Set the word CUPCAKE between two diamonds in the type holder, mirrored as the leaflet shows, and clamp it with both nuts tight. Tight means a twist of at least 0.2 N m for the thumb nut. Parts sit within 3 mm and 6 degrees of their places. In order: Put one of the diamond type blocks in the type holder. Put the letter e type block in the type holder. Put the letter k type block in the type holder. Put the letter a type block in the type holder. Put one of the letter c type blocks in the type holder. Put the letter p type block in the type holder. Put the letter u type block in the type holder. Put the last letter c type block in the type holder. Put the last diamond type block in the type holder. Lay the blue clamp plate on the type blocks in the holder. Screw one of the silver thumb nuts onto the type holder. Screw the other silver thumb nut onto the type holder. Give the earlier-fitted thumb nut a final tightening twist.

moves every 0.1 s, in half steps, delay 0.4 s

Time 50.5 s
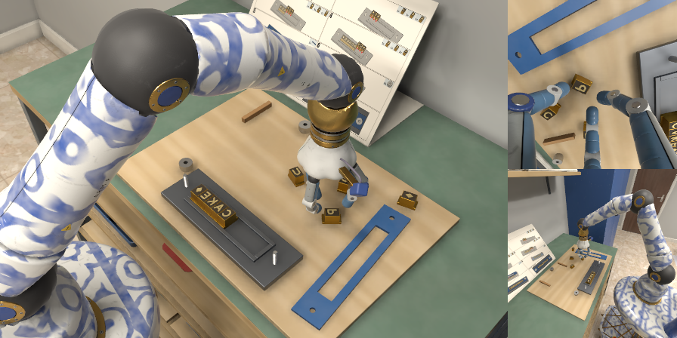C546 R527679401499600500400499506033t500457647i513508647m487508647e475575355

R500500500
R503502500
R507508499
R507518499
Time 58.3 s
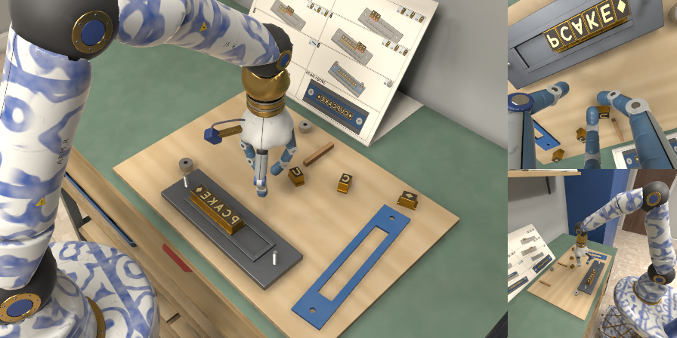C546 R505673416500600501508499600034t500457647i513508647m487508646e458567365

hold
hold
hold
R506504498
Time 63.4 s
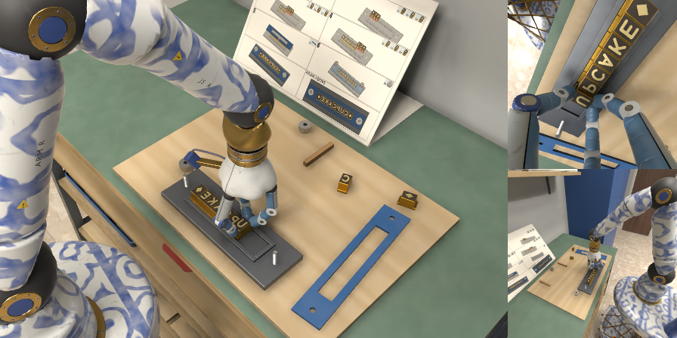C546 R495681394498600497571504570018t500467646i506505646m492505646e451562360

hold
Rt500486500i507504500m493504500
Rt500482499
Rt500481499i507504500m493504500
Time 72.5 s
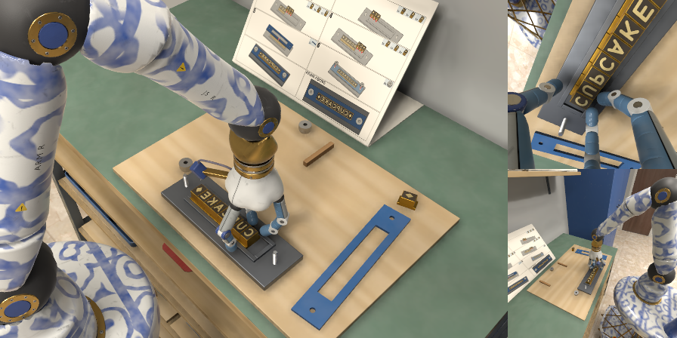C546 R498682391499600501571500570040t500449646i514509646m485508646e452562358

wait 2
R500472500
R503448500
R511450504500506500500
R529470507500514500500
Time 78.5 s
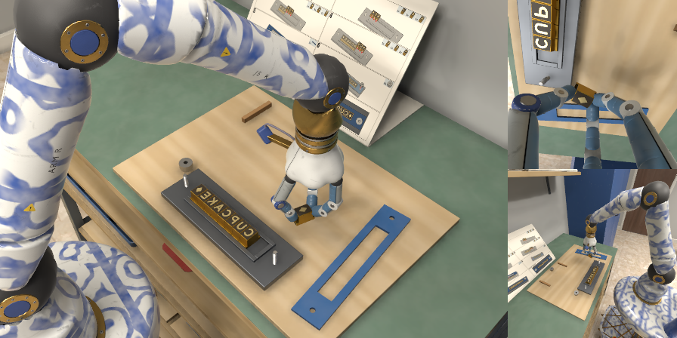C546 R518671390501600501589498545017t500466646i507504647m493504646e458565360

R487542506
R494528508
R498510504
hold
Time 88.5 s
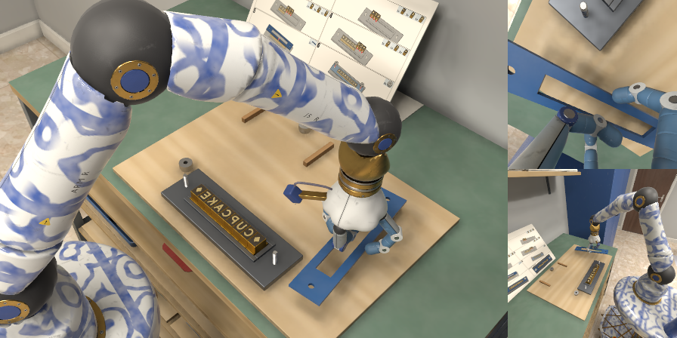C546 R533677375497600497557504582050t500525603i532517632m467516632e470571355

R447498533504444502500
R449498532506444501500
R448498535506444501500
R448498535506446501500
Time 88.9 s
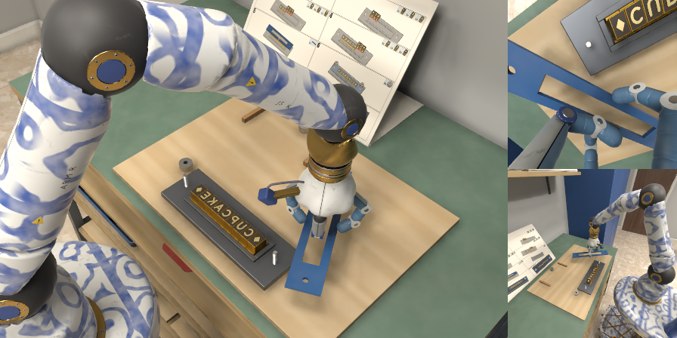C546 R522677383497600499522502598050t500525603i532517632m467516632e464567354

R448498535504446502500
R447498533504444502500
R450500534506446501500
R455504530506452501500
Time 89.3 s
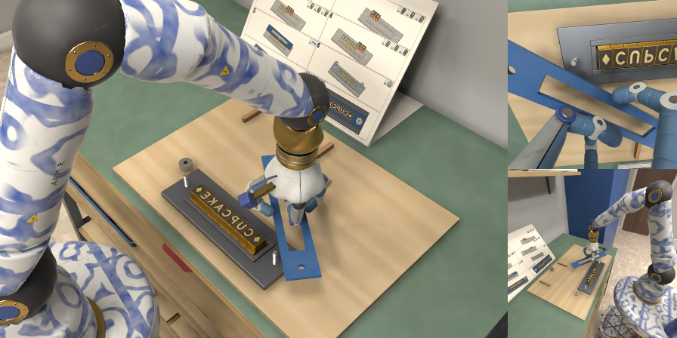C546 R511676390497600500481499598050t500525603i532517632m467516632e459565354

R468510521503466500500
R483512511503482500500
R494510505503492500500
hold
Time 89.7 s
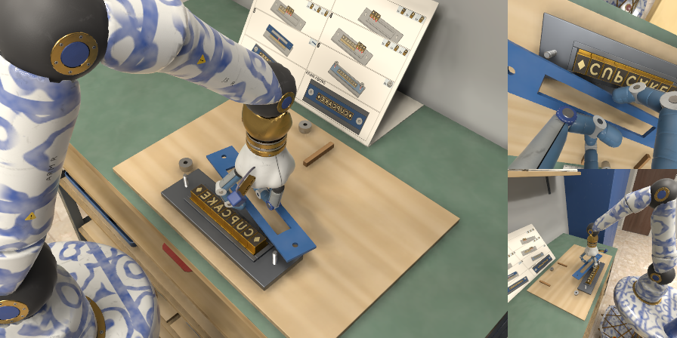C546 R501677397496600502444496583050t500525603i532517632m467516632e456563354

hold
hold
R490498488
R479500478501502502500
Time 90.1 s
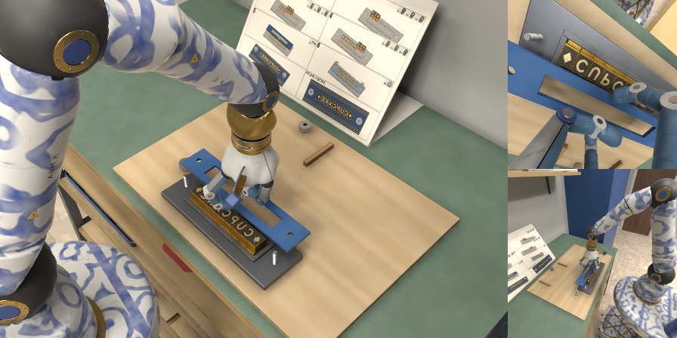C546 R496679400496600503430495572050t500525603i532517632m467516632e456563354

R473500473
R474502475
R482502481
R490504490
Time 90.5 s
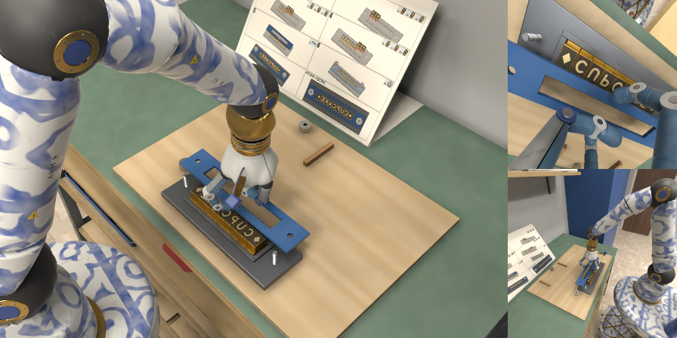C546 R495679400496600503430495572050t500525603i532517632m467516632e455563354

R497506497498500501500
R499506498
R500508500
R500508500
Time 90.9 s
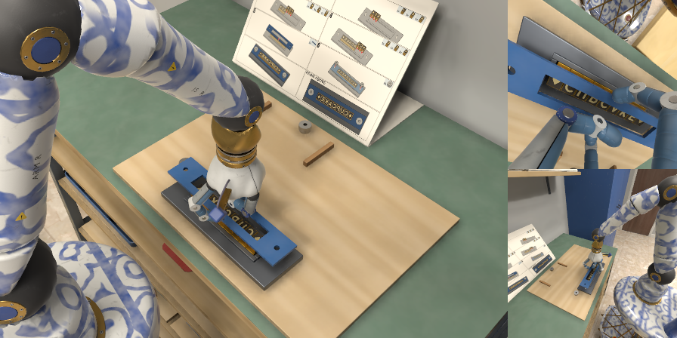C546 R490680395496600504431494572050t500525603i532517632m467516632e451561352

R500506500
hold
hold
hold
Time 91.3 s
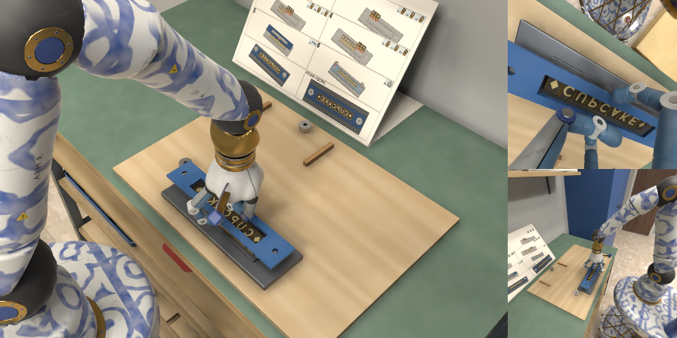C546 R490681394495600503431494572050t500525603i532517632m467516632e452561352

R500504500
R500512500
R500516500
R500514500
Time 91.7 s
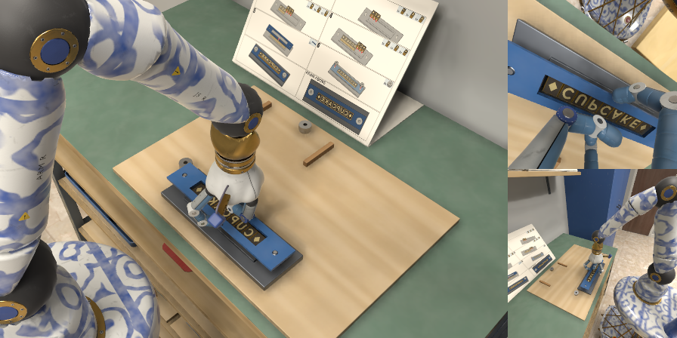C546 R490682394495600503431494572050t500525603i532517632m467516632e452562352

R500512500
R500510500
hold
hold
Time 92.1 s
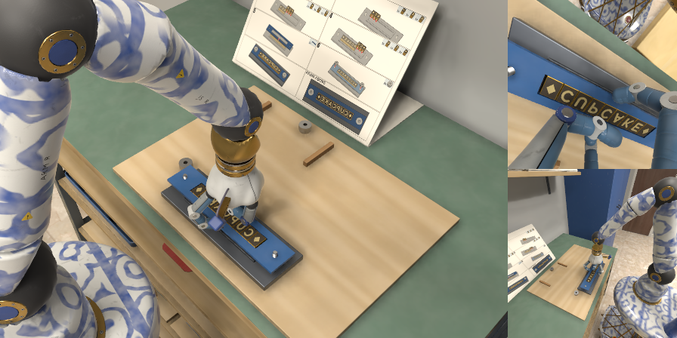C546 R490684394495600503431494572050t500525603i532517632m467516632e454562353

hold
Rt500502503i512507501m488507501
Ri514508503m486508503
Ri514509503m486509503
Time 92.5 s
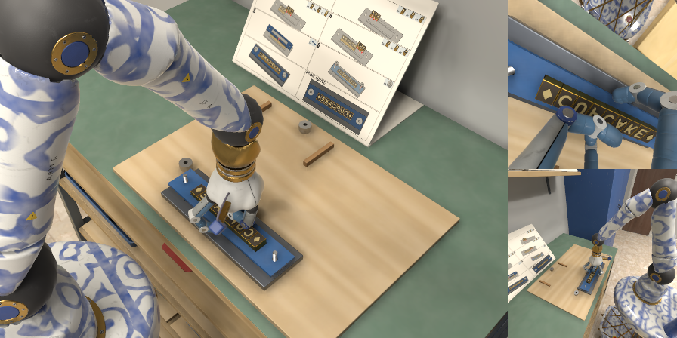C546 R490687394495600503431494572050t500525603i532517632m467516632e456563354

Ri505504503m495504503
Ri499500504m502501504
Ri496498505m504499505
Ri497499504m503499504
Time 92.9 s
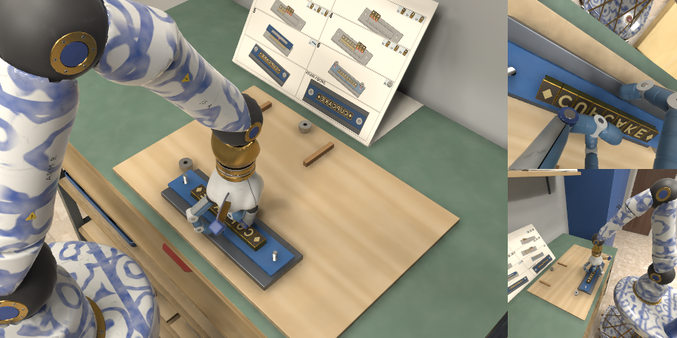C546 R490686394495600503431494572067t500527606i542523634m457522634e456563354

Ri500500504m500500504
Ri502501503m498501503
Ri504502503m497502503
Ri505503503m497502503
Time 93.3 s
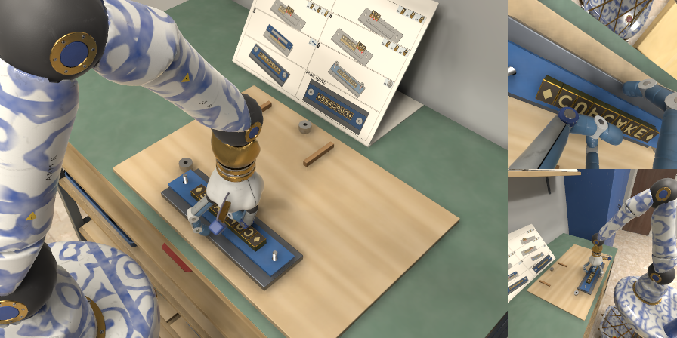C546 R490686394495600503431494572069t500528606i543525639m457525639e456563354

Ri505503502m496503503
R500498500i505503502m495504502
R500474500i506503502m492505502
R500448503i506503501m489507500
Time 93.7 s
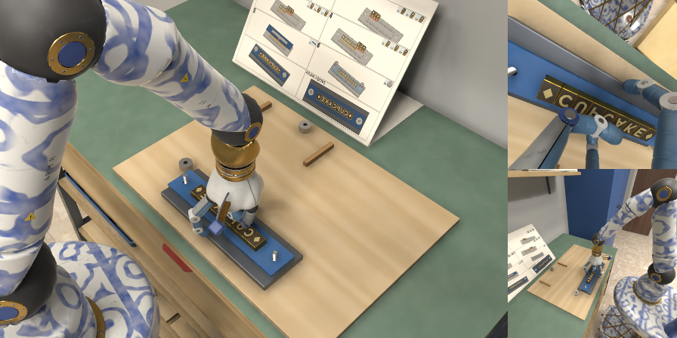C546 R490686394495600504431494572071t500527606i546527644m457525642e455563353

R493444511499492498500i506504501m492504501
R484458524499480498500i506504500m494503501
R462474557500456497500t500500498i506504500m496502501
R442484590500434497500t500499497i506503500m496502501
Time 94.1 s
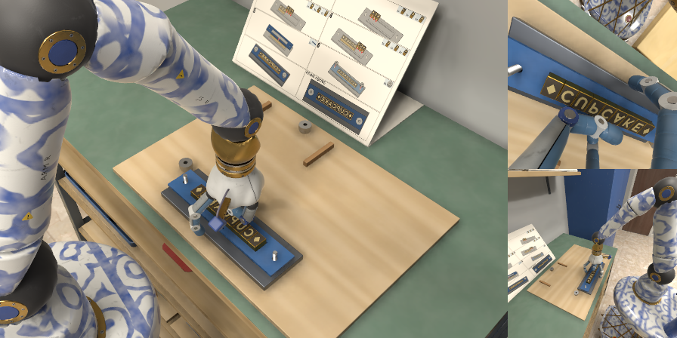C546 R490682394495600504431494572081t500527606i554531646m451529645e454562353

R426494608499420496500m496502501
R424500615502416496500t500499497i502501500m496502501
R424506612502416496500m495503500
R431514601500424497500
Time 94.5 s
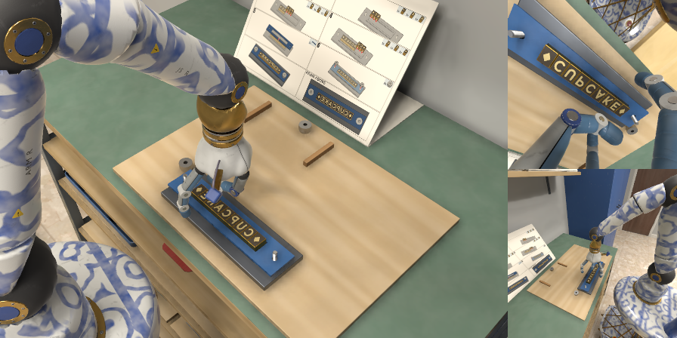C546 R484674403497600503416496555093t500527605i561535647m443533646e447560352

R451528572500446497500
R472536541502470499500
R489526515503488500500t500500501
R497510503
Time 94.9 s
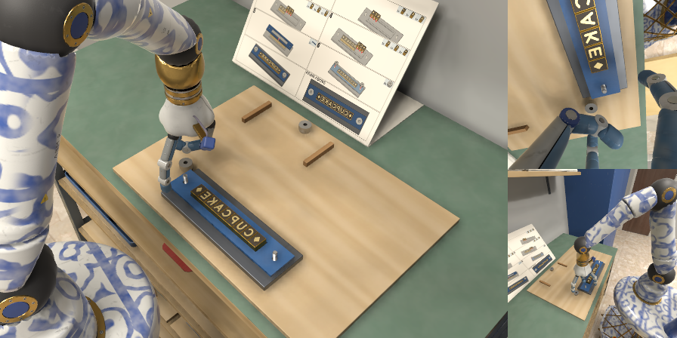C546 R469675426499600500400499498099t500526601i564537647m437536647e451563362

Rt500500501
R500500500500500500500t500501501
hold
Rt500500498
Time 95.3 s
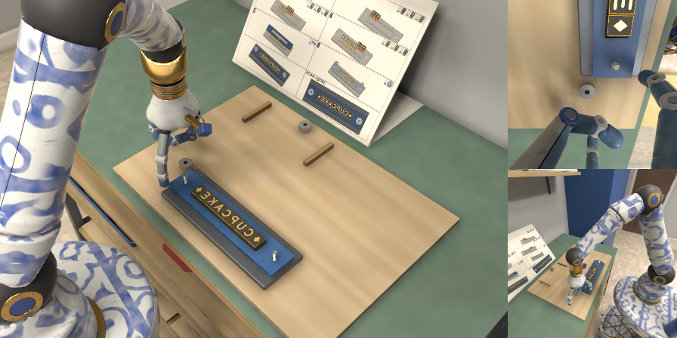C546 R463680434500600500403500477100t500526602i564537647m436537647e456568371

hold
Rt500499498
Rt500497505i501501500
Rt500481529i502502500m498501500
Rt500443548i504503500m495503500
Rt500410539i505503500m494503500
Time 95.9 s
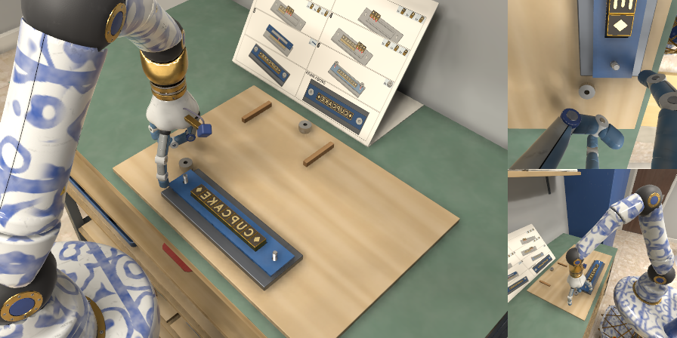C546 R463680434500600500403500477101t500527601i564537647m436537647e456568371

Rt500422517i504502500m496502500
Rt500447496m498501500
Rt500477494
hold
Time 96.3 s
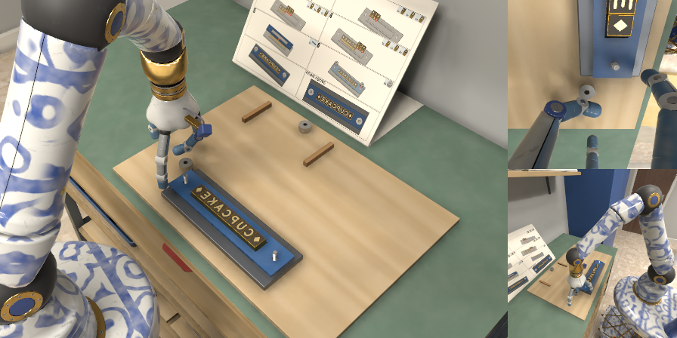C546 R463680434500600500403500477096t500489643i568540647m432539646e456568371

hold
Rt500505500i496498500m504498500
Rt500523507i482490506m518490506
Rt500526506i482490505m518490505
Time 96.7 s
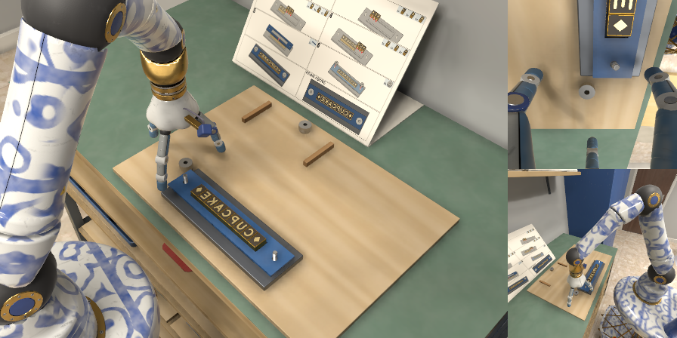C546 R463680434500600500403500477142t500420647i571541646m429541646e456568371

Rt500526505i482490504m518490504
Rt500521502i482489502m518490502
Rt500516500i482489501m518490501
Rt500511498i482489499m518490499
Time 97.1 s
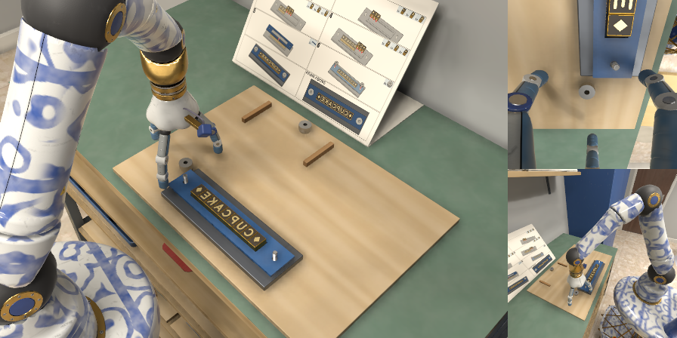C546 R463680434500600500403500477123t500433651i561536650m439535650e456568371

Rt500508498i486492498m515491498
Rt500509496i490494497m511493497
Rt500510495i492496497m508495497
Rt500509496i494496497m506496497
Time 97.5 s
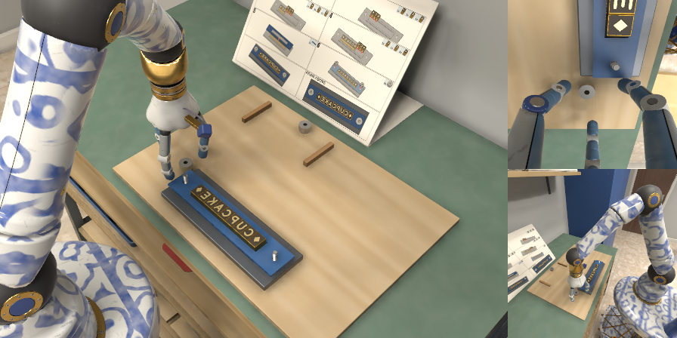C546 R463680434500600500403500477071t500460654i539522653m461523652e456568371

Rt500505497i495497497m505497497
R503500500
R510510502
R515522506
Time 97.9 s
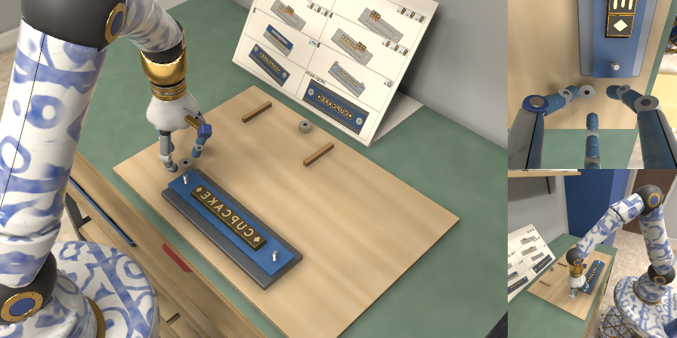C546 R463680434500600500403500477041t500472648i525515649m475514649e456568371

R512526505
R504524502
R500518500
R500514500
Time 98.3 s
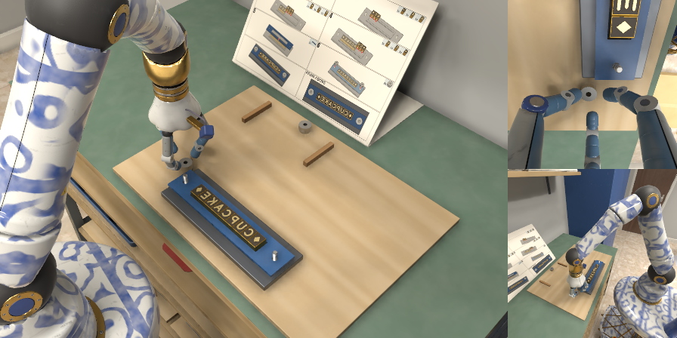C546 R465682435500600500403500477033t500475646i522512647m479512647e457568371

hold
hold
R500500500
hold
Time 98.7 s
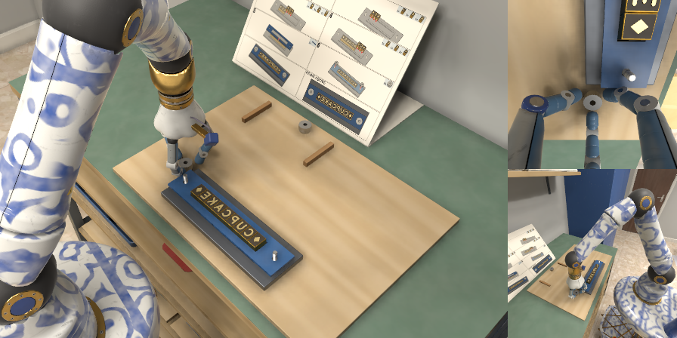C546 R466687435500600500403500477033t500475646i521512647m479512647e459571374

Rt500502500i498498500m502499500
Rt500504500i496497500m504498500
Rt500504500i496497500m504498500
Rt500504500i495498500m504498500
Rt500504500i499500500m501500500
Rt500502499i495498498m504498498
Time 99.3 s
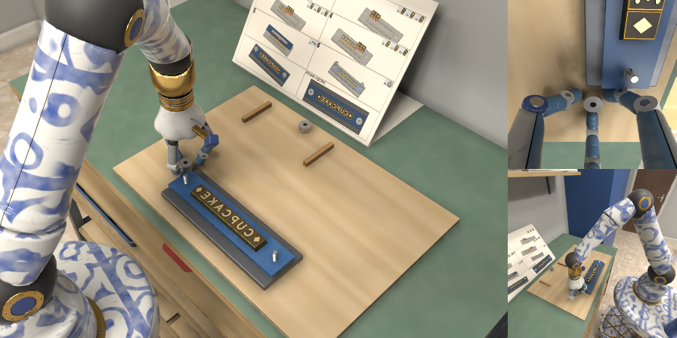C546 R466687435500600500403500477032t500476646i521512647m479512646e460571375

Rt500505497i490495495m509495495
Rt500509495i486492492m514492492
Rm513493493
Rt500506497i490494495m511495495
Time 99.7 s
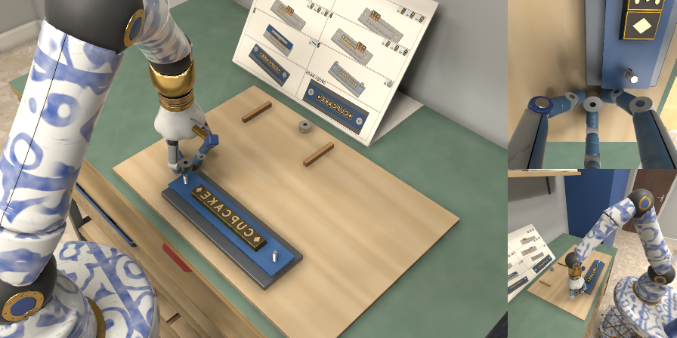C546 R466687435500600500403500477025t500481647i518510647m482511647e460571375

Rt500505498i492495496m509496496
hold
Rm509497497
hold
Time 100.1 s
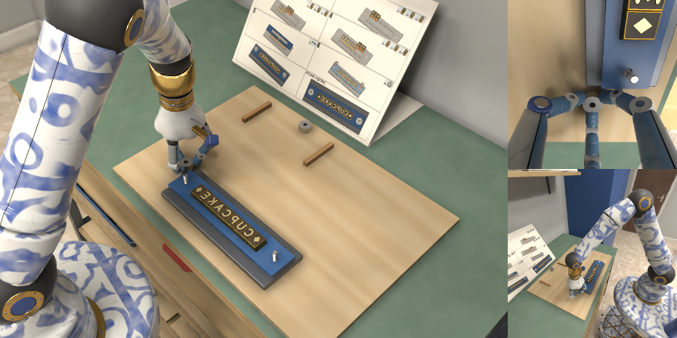C546 R466687435500600500403500477022t500481645i516509646m483509646e460571375

R500496500
R500490500
R500484500
R500470500
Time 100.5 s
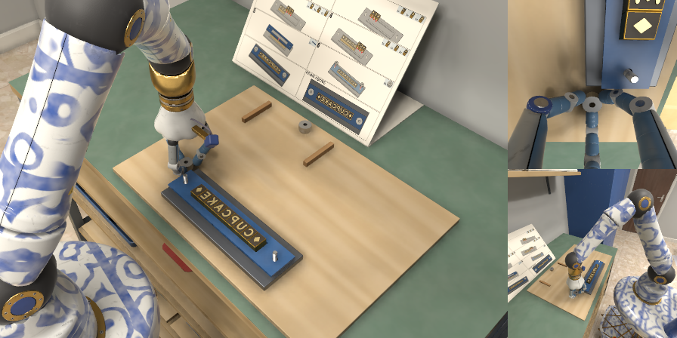C546 R466687435500600500403500477022t500481646i516509646m483509646e460571375

R502458499m510495495
R502468499t500506497i491495496
Rt500507497
hold
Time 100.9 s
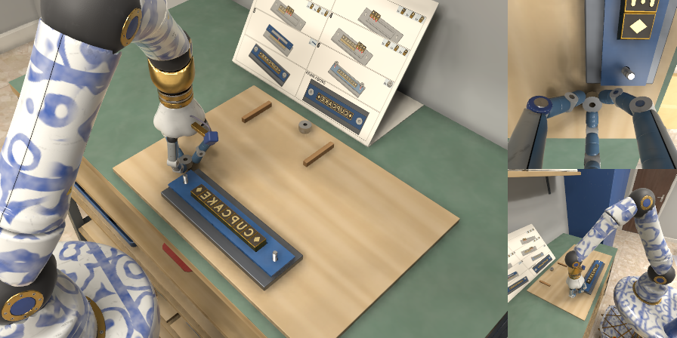C546 R466685435500600500403500477022t500481646i516509646m483509646e459571374

hold
R500478500t500505498i492495496m509497496
R500460500500498500500
R498464494500492500500
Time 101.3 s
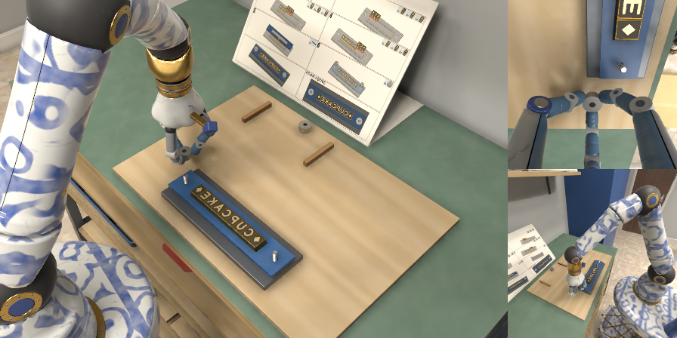C546 R466680435500600500403500477022t500481645i517509646m483509646e457568371

R496478485500482500500
R495488468500460500500t500507497i490494495m510495495
R490492451500436500500t500508496i488494494m512494494
R488498442500426500500t500509496
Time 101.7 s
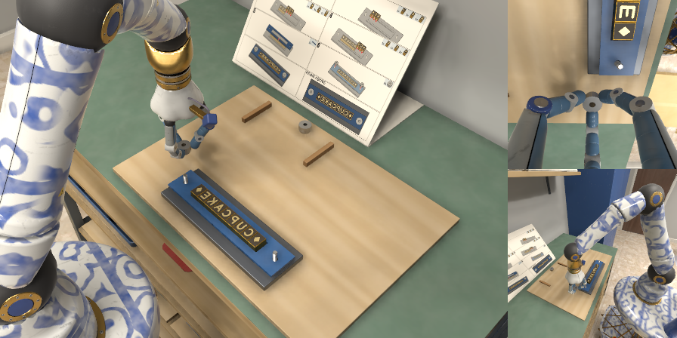C546 R466675435500600500403500476022t500481645i517509646m483509646e456567369

R487502443500426500500i488493494
R491508458500446500500
R497510477500470500500
R498508491498488501500
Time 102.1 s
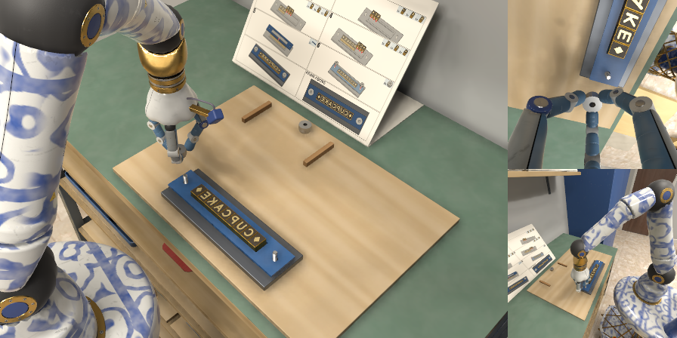C546 R464673428500600500417500445022t500481645i517509646m483509646e453564363

R499502498t500505498i492495496m508496496
hold
Rm508496497
R503500500
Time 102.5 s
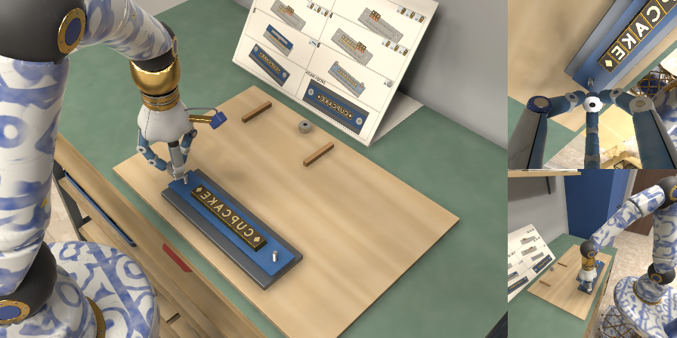C546 R462674420500600500439500420022t500481645i517509646m483509646e450562357

R518502500
R531504503
R525506502
R511506501
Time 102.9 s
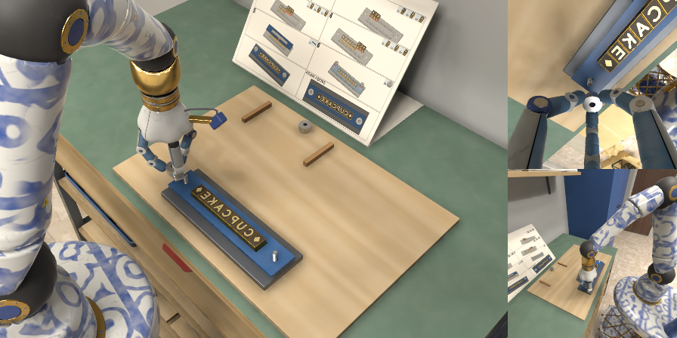C546 R462674420500600500440500420022t500481645i517509646m483509646e451562357

hold
hold
R500500500
hold
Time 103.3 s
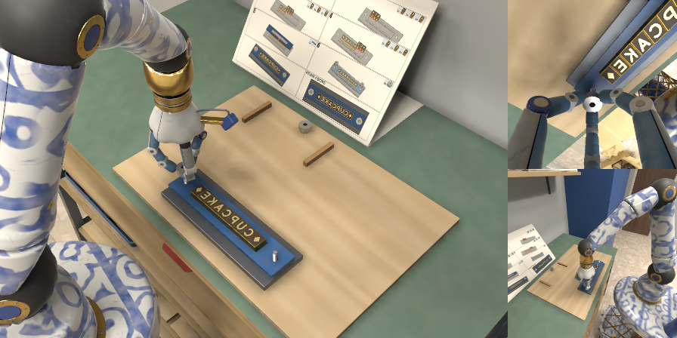C546 R467676420500600499440499420022t500481645i517509646m483509646e454563358

hold
R497504500
R497510500
R500512500
R500512500
R500510500
R500510500
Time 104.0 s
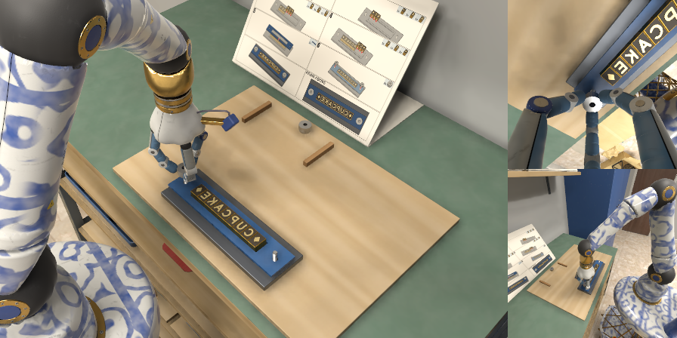C546 R467676420500600499440500420022t500481645i517509646m483509646e454563358

R500510500
R500508500
R500504500
R500500500t500507497i490495495m511495495
